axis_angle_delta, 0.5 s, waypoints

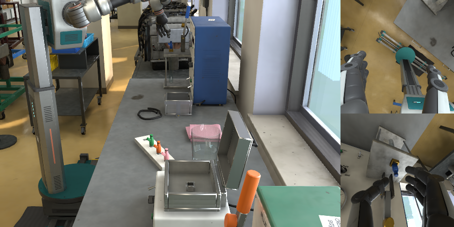R 705 -51 357, 38 9 -92, 1 99 10, 35, tips 0 -27 145, 23 26 146, 0 26 147, -23 26 146. L 435 214 514, 0 0 -100, 0 -100 0, 126, tips 0 76 145, 23 -74 147, 0 -74 147, -23 -74 147. Base. Camera -498 -2092 735, 48 80 -37, 86 -52 0

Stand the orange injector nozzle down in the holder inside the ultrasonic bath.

right position: -6.3 0.1 2.6; rotation: -0.17 0.99 -0.03 0.3; gripper: 3.5; thumb: 0.0 0.0 0.0; index: 0.0 0.0 0.0; middle: 0.0 0.0 0.0; ring: 0.0 0.0 0.0
left position: 0.0 0.0 0.0
base: 0.0 0.0 0.0
